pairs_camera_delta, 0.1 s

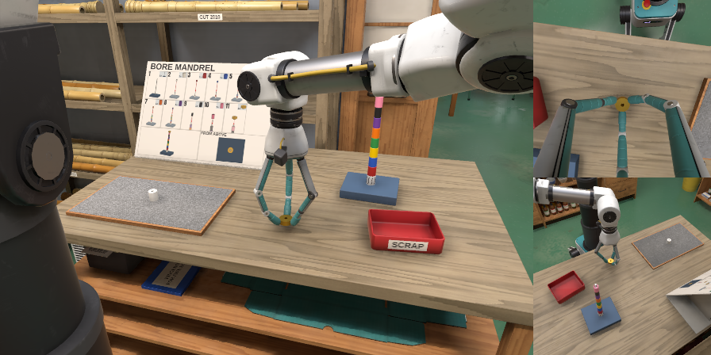R 41 84 795, 2 90 43, -77 -26 58, 23, tips 0 -18 198, 16 9 199, -15 9 198. Camera 1210, -2 -90 -43

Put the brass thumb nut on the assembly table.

position x=+0 y=+12 z=+5 rotation rx=+0.3 ry=-0.1 rz=+0.0 grip=-15 thumb thumb_x=+0 thumb_y=+11 thumb_z=-3 index index_x=-21 index_y=-11 index_z=-8 middle middle_x=+18 middle_y=-8 middle_z=-7
